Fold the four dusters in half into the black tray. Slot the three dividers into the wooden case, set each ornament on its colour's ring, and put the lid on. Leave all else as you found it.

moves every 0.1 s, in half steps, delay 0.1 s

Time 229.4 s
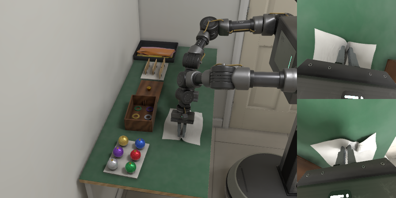C537 R543780576492595470597500476008e577687644 L532780533493595470403500524006e570681515

hold
hold
hold
hold
hold
hold
hold
hold
hold
hold
hold
hold
L499506498
hold
L499504498
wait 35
R499506498500500500508
hold
hold
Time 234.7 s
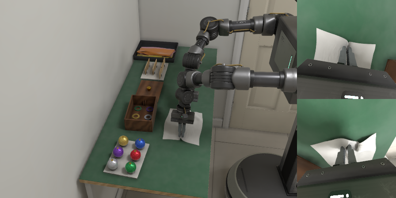C537 R543780576492595470597500476015e577687644 L532780533493595470403500524005e570681515

R500504500
R500504500500500500510
hold
R499506498
hold
R501506497499500498510
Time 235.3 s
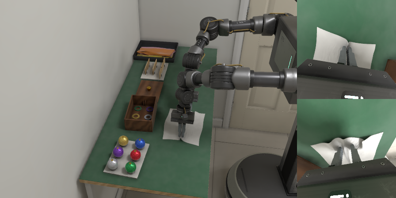C537 R542780576492595470597500476026e577687644 L532780533493595470403500524005e570681515

hold
R502506499
hold
R500506500500500500511
hold
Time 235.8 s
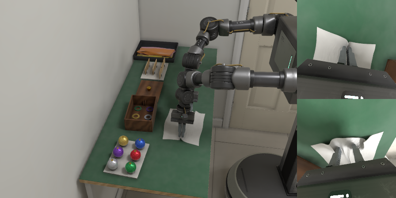C537 R542780576493595470597500476041e577687644 L532780533493595470403500524005e570681515

R500506500
hold
R500508500500500500511
hold
R500506500
hold
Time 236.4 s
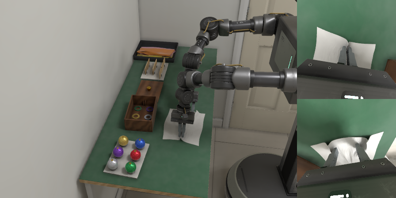C537 R542780575492595470597500475055e577687644 L532780533493595470403500524005e570681515

R500506500502500499507
hold
hold
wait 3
R498508501500500500490
R498506501500500500490
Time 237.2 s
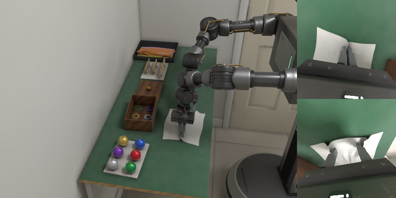C537 R543780575493595470597500476060e577687643 L532780533493595470403500524005e570681515

R498506501500500500490 L499506498
R498506501500500500503
R498506501500500500494
hold
R500506500500500500490
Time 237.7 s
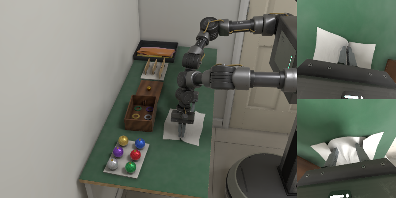C537 R542780575493595470597500475049e577687644 L532780533493595470403500524005e570681515

R500506500500500500497
R500506500500500500503
hold
R500506500502500499492 L499504498
R500506500502500499490
